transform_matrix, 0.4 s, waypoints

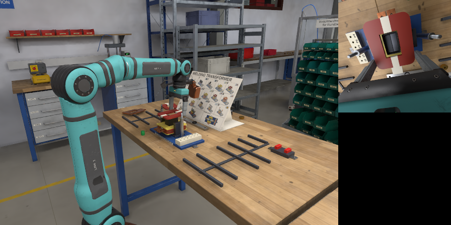R 560 -10 122, -10 3 -99, 29 96 0, 104. Base. Camera -354 -732 495, 72 62 -31, 64 -77 -3
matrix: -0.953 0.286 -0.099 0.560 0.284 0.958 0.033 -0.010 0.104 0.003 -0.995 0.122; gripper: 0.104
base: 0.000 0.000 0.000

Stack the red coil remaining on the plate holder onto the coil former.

matrix: -0.953 0.286 -0.103 0.559 0.283 0.958 0.041 -0.009 0.110 0.010 -0.994 0.121; gripper: 0.094
